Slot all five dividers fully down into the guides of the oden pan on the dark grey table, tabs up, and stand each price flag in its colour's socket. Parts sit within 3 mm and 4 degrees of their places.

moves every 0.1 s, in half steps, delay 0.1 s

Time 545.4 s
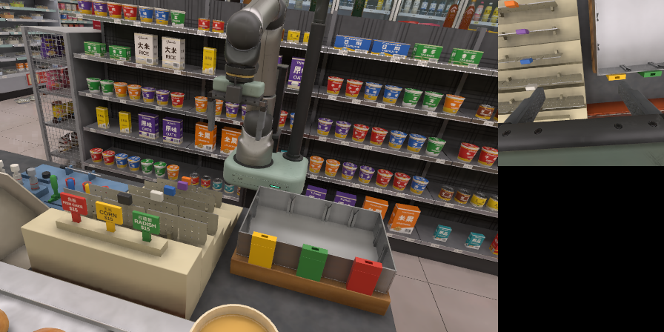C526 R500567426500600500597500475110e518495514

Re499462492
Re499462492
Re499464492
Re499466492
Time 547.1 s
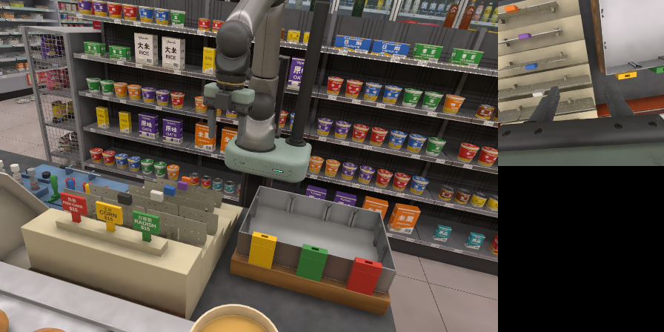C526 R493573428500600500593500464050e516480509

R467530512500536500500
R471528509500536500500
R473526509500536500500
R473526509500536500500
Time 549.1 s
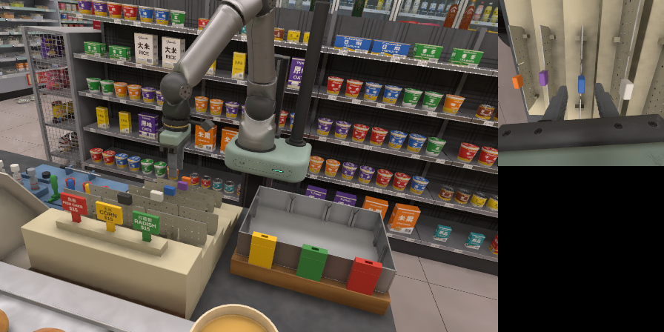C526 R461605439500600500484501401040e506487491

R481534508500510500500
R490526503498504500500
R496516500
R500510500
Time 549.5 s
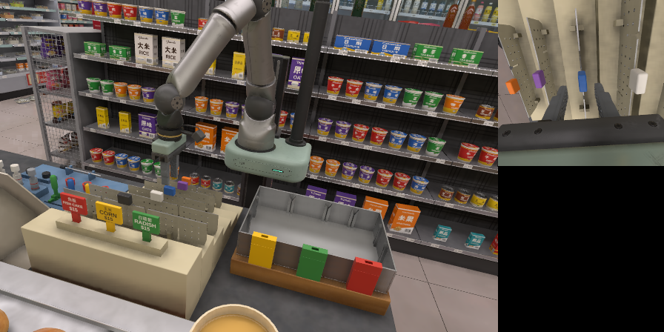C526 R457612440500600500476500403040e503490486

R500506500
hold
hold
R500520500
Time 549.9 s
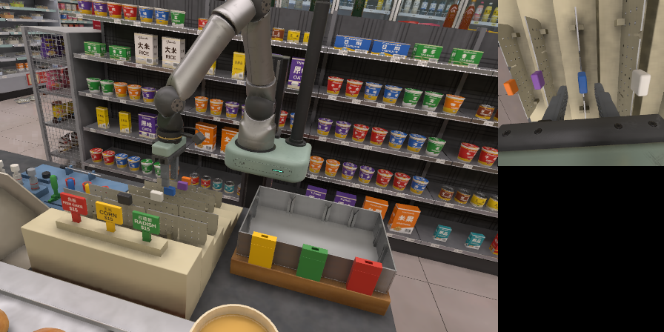C526 R457613440500600500476500403040e503490485

R500538500
R500548500
R500548500
R500538500
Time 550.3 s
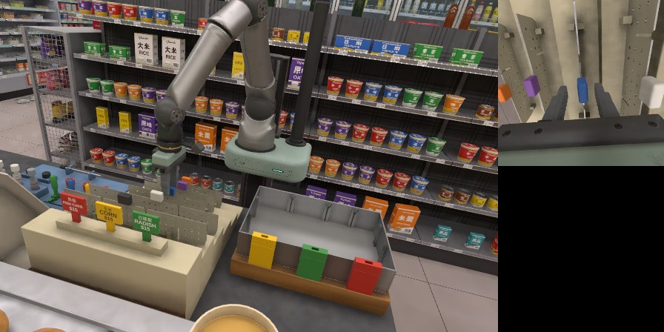C526 R457622441500600500476500403040e500493481

R500524500
R500510502
hold
R500500500
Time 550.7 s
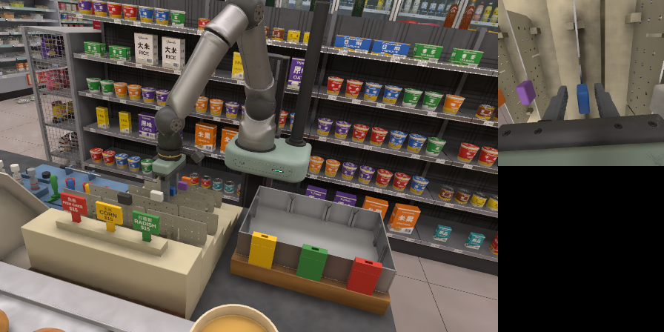C526 R457626441500600500476500403040e498496478

hold
R500500500502500500460
R500500500
hold
hold
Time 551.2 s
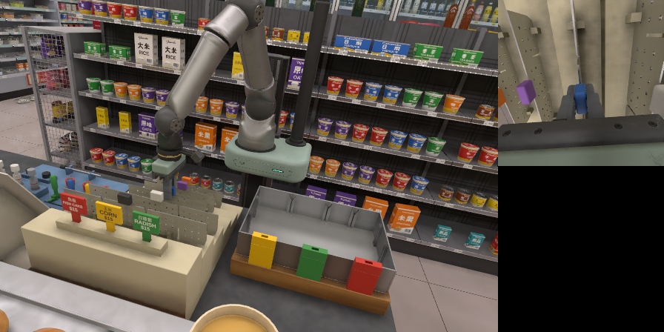C526 R457626441500600501476501403014e498496477

R500498500
R500486500
R502468500
R506442499498498500500
R518422496500496500500
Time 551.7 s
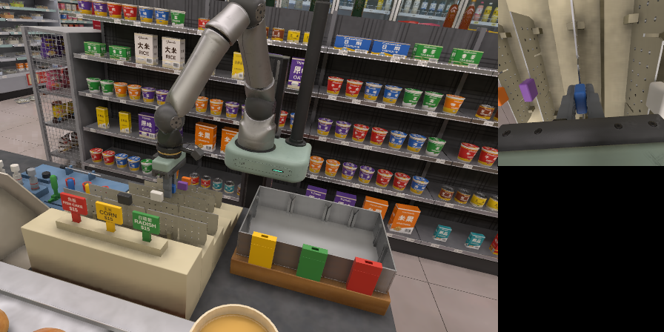C526 R457623441500600501476501403014e500495479

R545422493500490500500
R575434489500484500500
R593452487500476500500
R601468485500468500500
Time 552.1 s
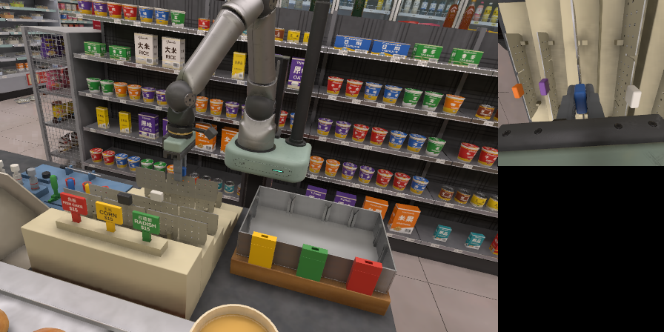C526 R467607439500600500483500401014e509487490

R601482485500464500500
R599488487500462500500
R599490487500462498500
R599492485502462498500
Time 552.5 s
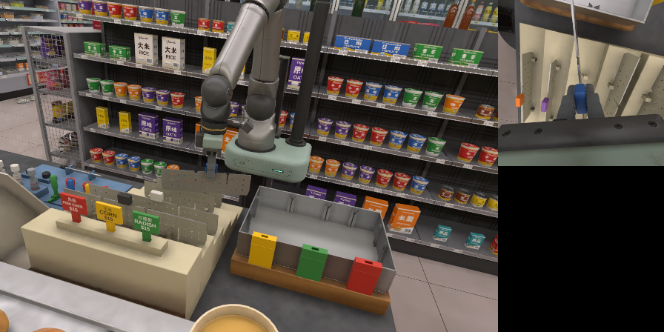C526 R489602436499600500510500400014e516483498

R597492485500462500500
R599492485500462500500
R599490487500464500500
R597490485500464500500
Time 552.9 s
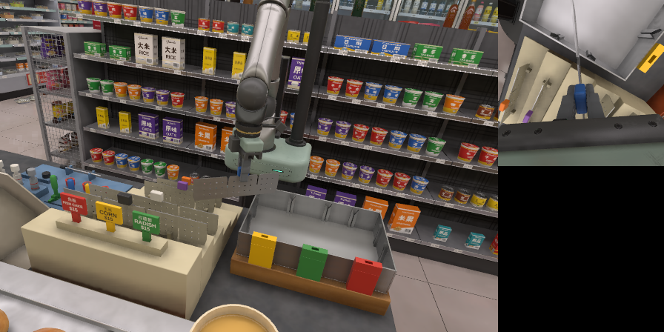C526 R511601433500600500539500408014e521482500

R597492487500462500500
R599492487500462498500
R599492485500462498500
R597490485500462500500
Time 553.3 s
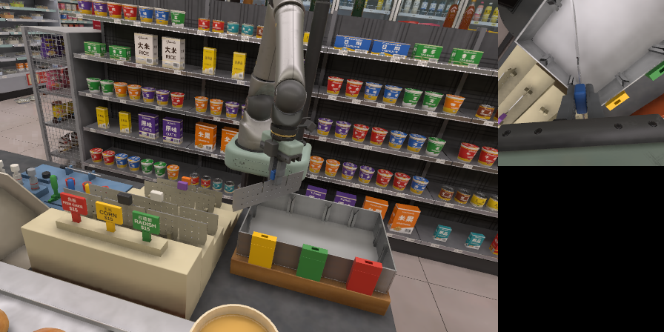C526 R533599430500600500563500423014e526482499

R599490487500464500500
R599492487500464500500
R599492485500462500500
R599490485500462498500
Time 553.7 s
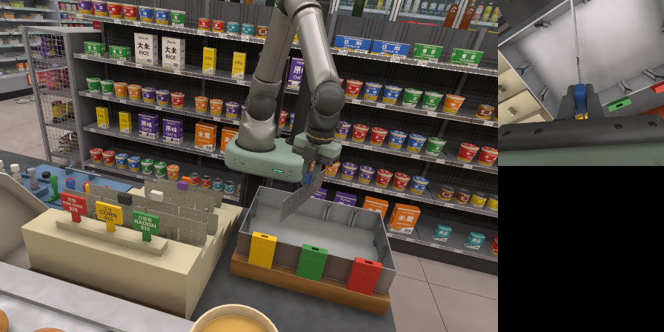C526 R555597427499600500583501444014e532484495

R601492487500466498500
R605496484500470500500
R601504485500476500500
R589514488500484500500
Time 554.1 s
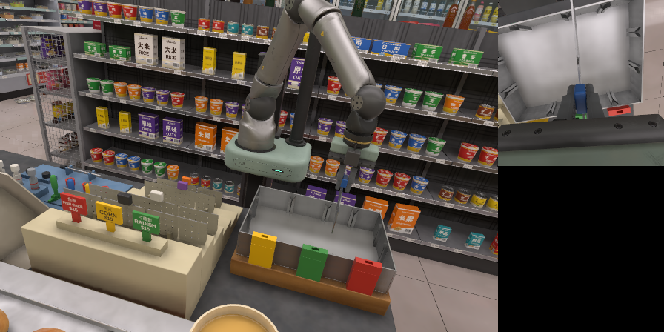C526 R577596423500600501595501468014e539489489

R563526491498492498500
R538532494498496498500
R516526498
R504518500
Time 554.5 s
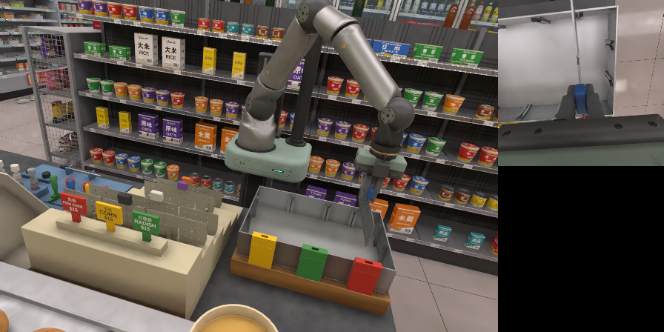C526 R592601421500600500597500476014e547494483

R498512500500500500500
R498506500
hold
hold
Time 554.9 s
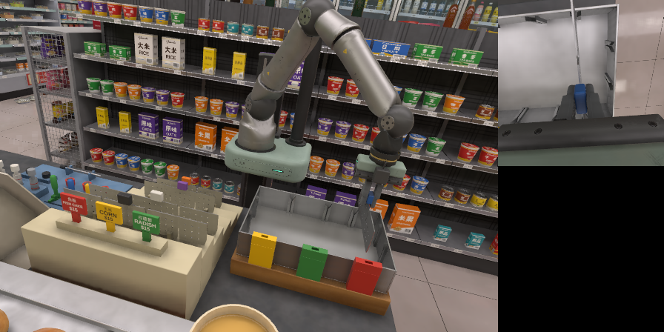C526 R593605421500600500597500476014e548495481

R500514500
R500532500
R500540500
R500540500
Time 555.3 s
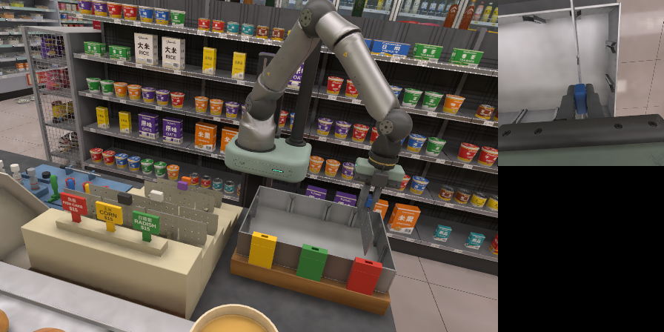C526 R593608421500600500597500476014e548497480

R500540500
R500540500
R500540500
R500540500
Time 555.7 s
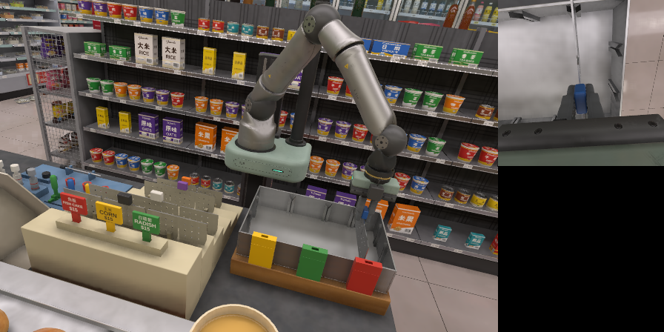C526 R593618421500600500597500476014e551500476

R500538500
R500534500
R500526500
R500518500
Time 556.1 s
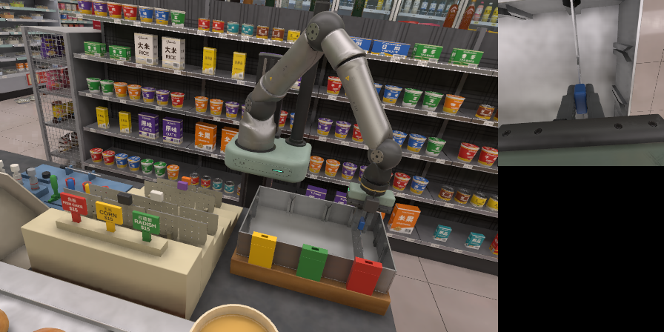C526 R593626421500600500597500476014e553504472

R500508502
hold
R500498500
hold
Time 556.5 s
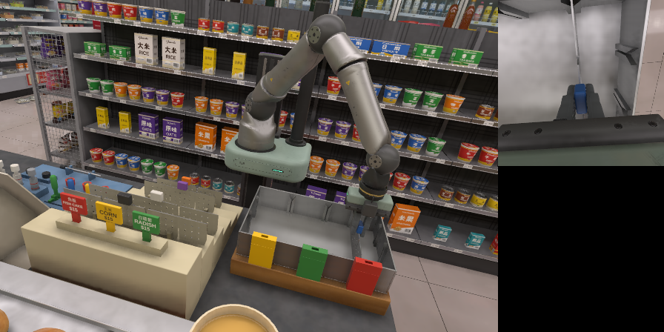C526 R593629421500600500597500476014e554506471

hold
hold
R500500500500500500526
hold
hold
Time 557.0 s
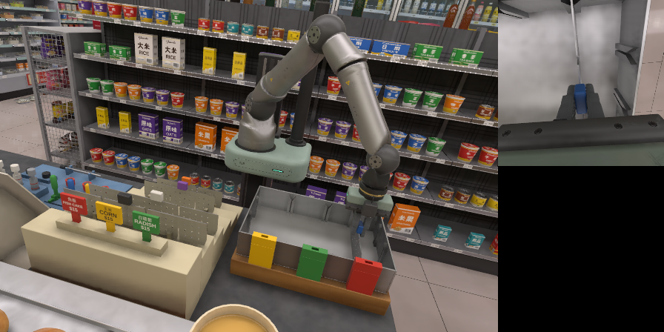C526 R593629421500600500597500476023e554506471

hold
R500490500
R500470500
R490450499
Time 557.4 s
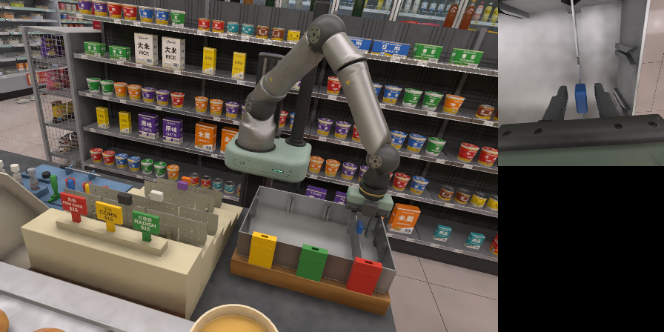C526 R593628421500600500597500476040e554505472

R472434497500498500500
R445438494500494500500
R416458489500490500500
R400476487502484500500
